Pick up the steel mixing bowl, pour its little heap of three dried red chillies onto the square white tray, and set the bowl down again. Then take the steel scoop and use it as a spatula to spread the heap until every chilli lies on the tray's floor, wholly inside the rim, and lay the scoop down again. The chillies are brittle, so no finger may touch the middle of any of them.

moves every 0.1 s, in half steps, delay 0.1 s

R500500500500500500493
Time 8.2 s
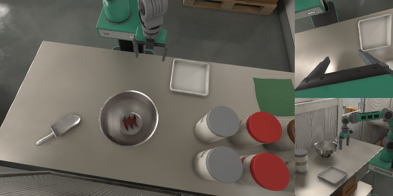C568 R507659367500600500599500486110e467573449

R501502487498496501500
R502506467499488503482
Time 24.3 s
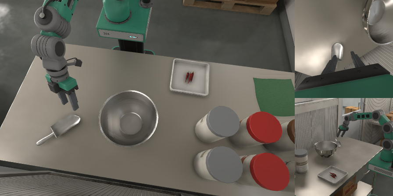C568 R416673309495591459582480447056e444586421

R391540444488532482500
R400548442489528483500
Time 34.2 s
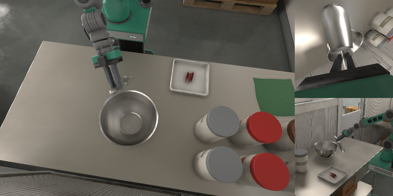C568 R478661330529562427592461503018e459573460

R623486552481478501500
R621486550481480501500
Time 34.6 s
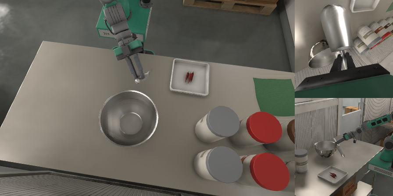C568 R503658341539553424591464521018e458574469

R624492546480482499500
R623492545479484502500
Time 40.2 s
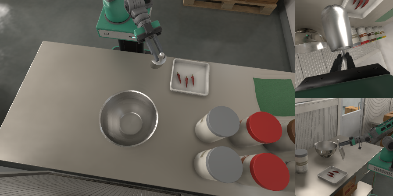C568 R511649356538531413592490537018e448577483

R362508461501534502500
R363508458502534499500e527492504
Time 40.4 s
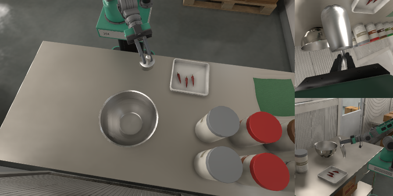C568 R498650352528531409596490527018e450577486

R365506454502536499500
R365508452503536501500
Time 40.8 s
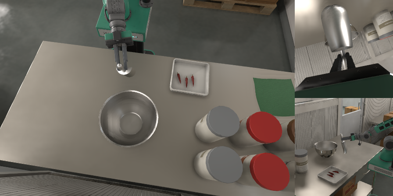C568 R471652343506533406599489503018e456575482

R373506439504536499500
R377506434504534499500
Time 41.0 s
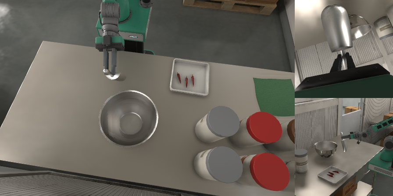C568 R458652337495534406599489491018e458574475

R381508429503532498500
R385508424505530497500
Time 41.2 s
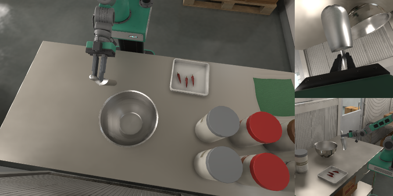C568 R446653329485535408597489480018e459573467

R388508421505530497500
R391506419505528497500
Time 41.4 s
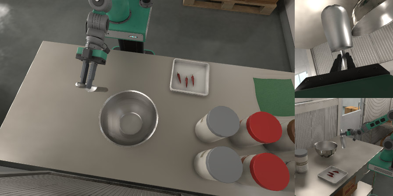C568 R435654321476538410595488470018e459574457

R394506420505524497500
R396506419505520497500
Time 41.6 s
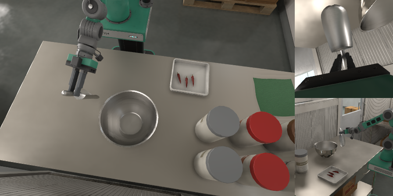C568 R424655313469540413592487462018e457575448

R397508420503518498500
R410526428
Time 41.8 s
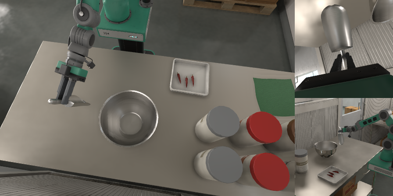C568 R413656305465541416589487456018e455578439

R425544440500504500500
R454552461
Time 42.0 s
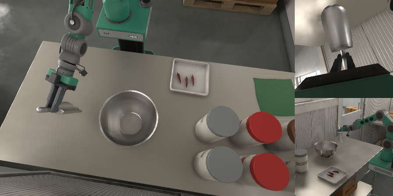C568 R405660299463542417588487454018e451582431

R479550480
R497542495
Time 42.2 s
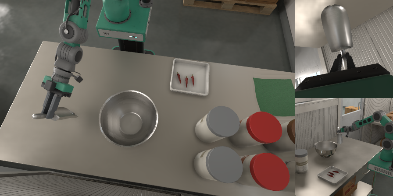C568 R402665296463542417588487454018e450585427

R497538495502500499500
R487532485506502491500
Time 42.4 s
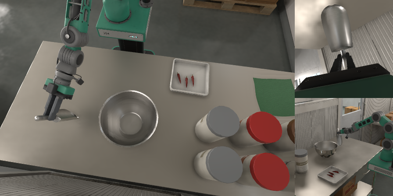C568 R402669296463542417588487454018e449586425

R475530474511502485500
R465532463515502480500
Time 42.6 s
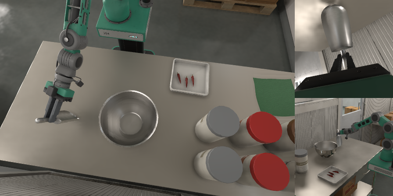C568 R400672293464547419587484453018e447588422

R461540461519502475500
R461550461521504474500
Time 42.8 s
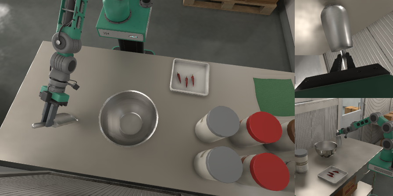C568 R396676289468555423585480451018e444591417

R465554463519504475500
R470560467519504475500
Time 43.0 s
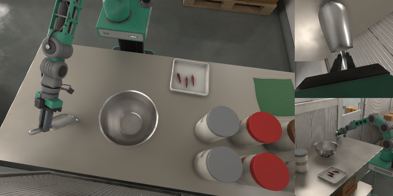C568 R392682285472563428582476448018e440596412

R472562473520506476500
R477566477519506478500
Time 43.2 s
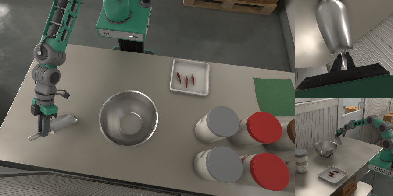C568 R389688282477571433578473444018e436602407

R479564480520506479500
R485556486516504482500
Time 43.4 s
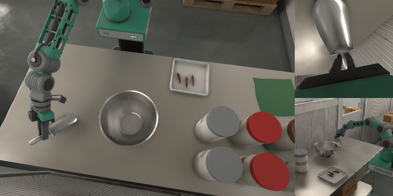C568 R387695280481577439575471440018e433610403

R490546490514504485500
R494536495509502489500
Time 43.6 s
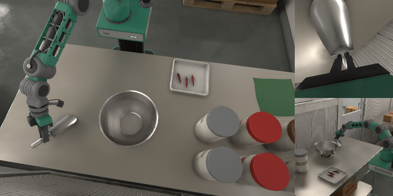C568 R386700279485581444572470438018e430616399

R497530495507502493500
R498518497
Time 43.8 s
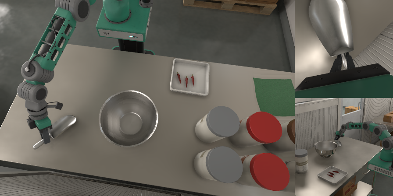C568 R386703279487583446571470436018e429620398

hold
R500498500499500498500
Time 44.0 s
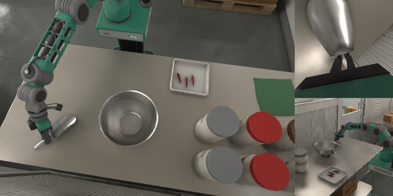C568 R386704279487583446571470436018e429621397

hold
R500500500
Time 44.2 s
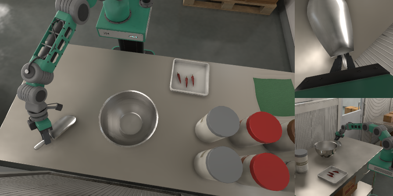C568 R385704279488583446570469436018e429621397

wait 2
R500500500500500500528
hold
